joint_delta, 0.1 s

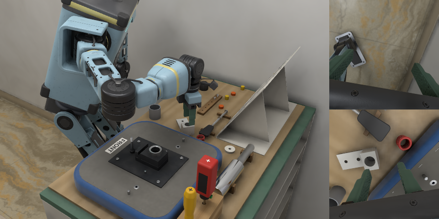R joints 101 66 -82 122 -96 90 35, 413 -310 947, 1 0 -100, 34 -94 1, 50. L joints 21 10 -118 22 -3 -17 91, -24 279 340, -4 9 -100, 50 87 6, 110. Torso joints 447. Base. Camera 399 -1354 1648, -6 84 -54, 100 7 0

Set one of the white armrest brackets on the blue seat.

R482464493510477493574500 L500500500500500500500500 B500500500
